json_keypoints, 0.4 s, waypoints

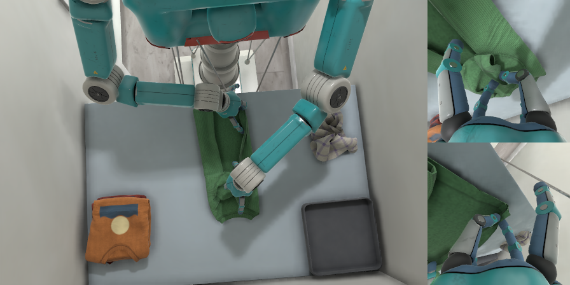R 244 37 826, -1 49 -87, 0 87 49, 0, tips 0 -6 123, 75 0 122, 0 7 124, -76 0 121. L 498 1 841, 13 -7 -99, 1 100 -7, 1, tips 0 8 120, 76 0 122, 0 -7 119, -76 0 122. Base. Camera 493 -74 1932, -13 1 -99, 10 99 0
{"right": {"points": [246.0, -21.6, 931.1, 244.5, 28.3, 821.5, 244.5, 45.7, 831.3], "thumb": [0.0, -5.7, 122.7], "index": [75.2, 0.0, 121.7], "middle": [0.0, 7.3, 123.9], "ring": [-75.6, 0.0, 121.5]}, "left": {"points": [481.8, 9.3, 960.0, 497.9, 11.3, 840.6, 497.7, -9.9, 842.1], "thumb": [0.0, 7.7, 119.7], "index": [75.7, 0.0, 121.5], "middle": [0.0, -6.9, 118.6], "ring": [-75.8, 0.0, 121.7]}, "base": [0.0, 0.0, 0.000]}

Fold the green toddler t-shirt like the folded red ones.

{"right": {"points": [244.6, -9.8, 940.7, 244.0, 25.9, 825.7, 244.0, 44.7, 833.3], "thumb": [0.0, -1.7, 115.7], "index": [88.2, 0.0, 114.7], "middle": [0.0, -6.7, 110.9], "ring": [-85.6, 0.0, 116.5]}, "left": {"points": [484.2, 8.7, 958.6, 497.8, 7.7, 839.0, 497.7, -12.2, 840.8], "thumb": [0.0, 3.7, 115.7], "index": [87.7, 0.0, 114.5], "middle": [0.0, 2.1, 112.6], "ring": [-87.8, 0.0, 115.7]}, "base": [0.1, 0.0, 0.000]}
